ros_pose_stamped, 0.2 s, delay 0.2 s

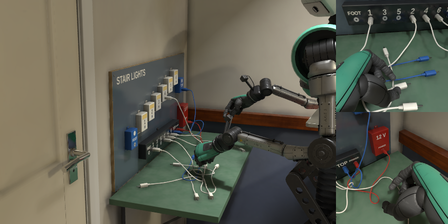R 455 -143 958, 43 41 -81, 70 -71 1, 14, tips 15 27 124, 16 68 125, 6 43 74, -10 40 66, -22 39 60. L 437 135 837, 19 -57 -80, -94 -33 0, 6, tips 15 -31 124, 15 -62 125, 7 -43 74, -10 -40 66, -21 -39 59. Base. Camera -159 1525 1389, 47 -85 -23, -87 -48 1
right_pose: {position: {x: 0.4551, y: -0.1427, z: 0.9585}, orientation: {x: -0.878, y: -0.363, z: -0.290, w: 0.115}}
right_gripper: {position: 0.0138}
right_thumb: {thumb_x: 0.0150, thumb_y: 0.0267, thumb_z: 0.1240}
right_index: {index_x: 0.0155, index_y: 0.0678, index_z: 0.1253}
right_middle: {middle_x: 0.0063, middle_y: 0.0431, middle_z: 0.0744}
right_ring: {ring_x: -0.0099, ring_y: 0.0402, ring_z: 0.0656}
right_little: {little_x: -0.0216, little_y: 0.0392, little_z: 0.0597}
left_pose: {position: {x: 0.4368, y: 0.1354, z: 0.8366}, orientation: {x: 0.774, y: -0.549, z: 0.255, w: 0.184}}
left_gripper: {position: 0.0063}
left_thumb: {thumb_x: 0.0152, thumb_y: -0.0314, thumb_z: 0.1235}
left_index: {index_x: 0.0155, index_y: -0.0620, index_z: 0.1248}
left_middle: {middle_x: 0.0066, middle_y: -0.0434, middle_z: 0.0740}
left_ring: {ring_x: -0.0101, ring_y: -0.0405, ring_z: 0.0658}
left_little: {little_x: -0.0211, little_y: -0.0391, little_z: 0.0593}
base: {forward: 0.0000, left: 0.0000, turn_left: 0.000}

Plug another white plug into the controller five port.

right_pose: {position: {x: 0.4552, y: -0.1427, z: 0.9588}, orientation: {x: -0.878, y: -0.363, z: -0.290, w: 0.115}}
right_gripper: {position: 0.0140}
right_thumb: {thumb_x: 0.0150, thumb_y: 0.0266, thumb_z: 0.1240}
right_index: {index_x: 0.0152, index_y: 0.0683, index_z: 0.1247}
right_middle: {middle_x: 0.0062, middle_y: 0.0432, middle_z: 0.0746}
right_ring: {ring_x: -0.0100, ring_y: 0.0401, ring_z: 0.0656}
right_little: {little_x: -0.0214, little_y: 0.0392, little_z: 0.0597}
left_pose: {position: {x: 0.4421, y: 0.1220, z: 0.8126}, orientation: {x: 0.772, y: -0.554, z: 0.252, w: 0.185}}
left_gripper: {position: 0.0000}
left_thumb: {thumb_x: 0.0156, thumb_y: -0.0359, thumb_z: 0.1225}
left_index: {index_x: 0.0158, index_y: -0.0576, index_z: 0.1236}
left_middle: {middle_x: 0.0063, middle_y: -0.0434, middle_z: 0.0730}
left_ring: {ring_x: -0.0099, ring_y: -0.0400, ring_z: 0.0649}
left_little: {little_x: -0.0211, little_y: -0.0391, little_z: 0.0590}
base: {forward: 0.0000, left: 0.0001, turn_left: 0.000}
